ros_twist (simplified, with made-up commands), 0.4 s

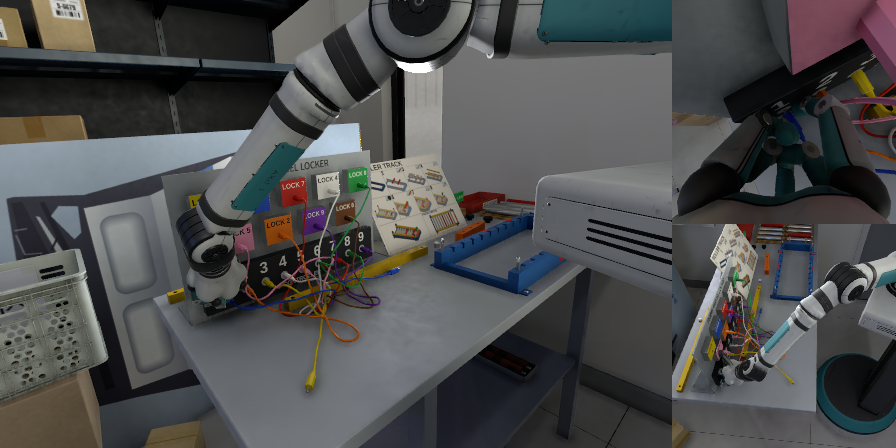R 582 585 60, 68 4 -73, -63 -48 -61, 25, tips 0 17 122, 20 3 145, -15 -21 75, 13 -15 97, -16 2 143. Base. Camera -131 503 386, 94 -23 -27, -26 -96 -7

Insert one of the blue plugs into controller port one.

twist: {linear: {x: -0.001, y: -0.001, z: 0.002}, angular: {x: 0.00, y: 0.00, z: 0.00}}
gripper: {position: 0.032}
thumb: {thumb_x: 0.000, thumb_y: 0.000, thumb_z: 0.000}
index: {index_x: -0.020, index_y: -0.019, index_z: 0.004}
middle: {middle_x: 0.000, middle_y: 0.000, middle_z: 0.000}
ring: {ring_x: 0.000, ring_y: 0.000, ring_z: 0.000}
little: {little_x: 0.011, little_y: -0.015, little_z: 0.007}
cmd_vel: {linear: {x: 0.000, y: 0.000}, angular: {z: 0.000}}
